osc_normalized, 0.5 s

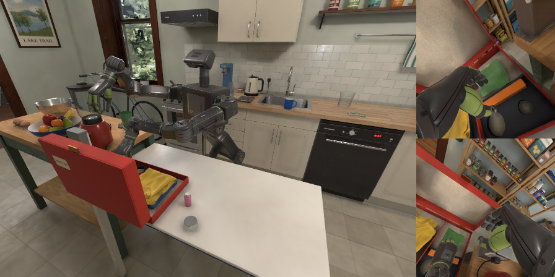R 608 -68 1197, 9 4 -100, 96 27 10, 21, tips 15 29 124, 21 65 125, 4 65 125, -12 66 121, -28 68 109. L 574 -66 890, 1 0 -100, -96 -29 -1, 59, tips 15 -10 125, 21 -84 126, 4 -84 126, -13 -83 122, -28 -86 109. Base. Camera 857 850 1469, -64 -62 -45, -70 71 1

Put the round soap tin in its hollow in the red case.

[-0.001, 0.005, 0.001, 0.000, 0.000, 0.000, 0.55, 0.000, 0.000, 0.000, 0.000, 0.000, 0.000, 0.000, 0.000, 0.000, 0.000, 0.000, 0.000, 0.000, 0.000, 0.000, -0.058, 0.285, 0.213, 0.001, -0.005, -0.059, -0.62, 0.000, 0.010, 0.000, 0.000, -0.010, 0.000, 0.000, -0.007, 0.000, 0.000, -0.025, 0.001, -0.005, -0.023, -0.006, 0.000, 0.000, 0.000]
